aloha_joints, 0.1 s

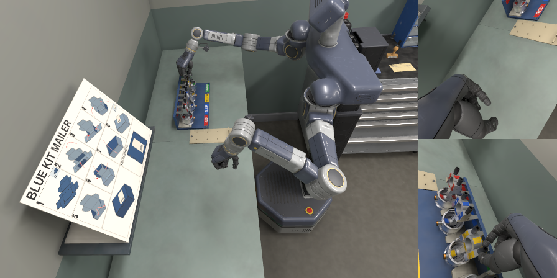R joints 42 76 -57 52 85 -76 -45, 648 -299 159, 3 3 -100, 70 71 5, 2, tips 15 35 125, 16 59 126, 6 44 74, -10 41 66, -22 40 59. L joints 78 87 -63 96 92 -96 -7, 419 372 241, -24 11 -96, -88 40 26, 12, tips 15 -27 124, 15 -65 125, 7 -43 74, -10 -40 66, -22 -39 60. Torso joints 589. Base. Camera 408 928 1074, 9 -64 -77, -100 -3 -9
[1.365, 1.515, -1.095, 1.681, 1.613, -1.671, -0.115, 0.13, 0.015, -0.027, 0.124, 0.015, -0.065, 0.125, 0.007, -0.043, 0.074, -0.010, -0.040, 0.066, -0.022, -0.039, 0.060, 0.738, 1.320, -0.995, 0.899, 1.480, -1.327, -0.782, 0.02, 0.015, 0.035, 0.125, 0.016, 0.059, 0.126, 0.006, 0.044, 0.074, -0.010, 0.041, 0.066, -0.022, 0.040, 0.059, 0.589, 0.000, 0.000, 0.000]

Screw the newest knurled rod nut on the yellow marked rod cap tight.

[1.365, 1.514, -1.095, 1.681, 1.613, -1.671, -0.115, 0.12, 0.015, -0.027, 0.124, 0.015, -0.066, 0.125, 0.006, -0.043, 0.074, -0.010, -0.040, 0.066, -0.021, -0.039, 0.060, 0.738, 1.320, -0.995, 0.901, 1.480, -1.328, -0.781, 0.08, 0.016, 0.031, 0.125, 0.015, 0.064, 0.126, 0.006, 0.044, 0.073, -0.010, 0.041, 0.065, -0.021, 0.040, 0.059, 0.589, 0.000, 0.000, 0.000]
